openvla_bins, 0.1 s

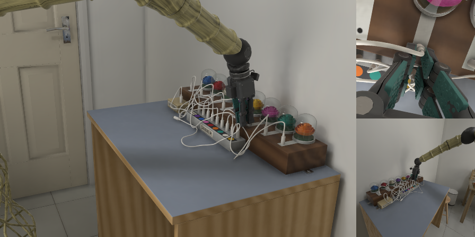R 220 1 1409, 17 89 43, 43 32 -84, 11. Base. Camera 591, 1 -94 -35

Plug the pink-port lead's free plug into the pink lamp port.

127 131 129 128 128 128 1 128 128 128
